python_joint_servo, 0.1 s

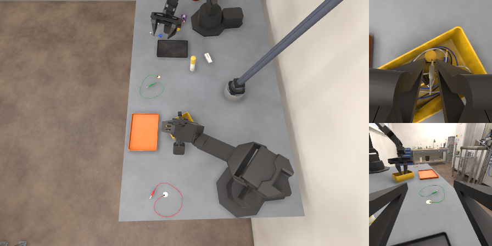R joints 4 3 150 110 76 23, 340 -262 144, 34 94 -6, 94 -34 4, 66. L joints 44 10 122 36 37 98, 293 148 33, -4 -45 -89, -99 14 -2, 14. Camera 316 414 847, -5 -31 -95, -99 11 2
right.servo_j([0.077, 0.056, 2.616, 1.927, 1.330, 0.400])
right.gripper.move(0.066)
left.servo_j([0.762, 0.171, 2.125, 0.636, 0.643, 1.707])
left.gripper.move(0.014)

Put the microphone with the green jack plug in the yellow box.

left.servo_j([0.781, 0.107, 2.149, 0.709, 0.562, 1.701])
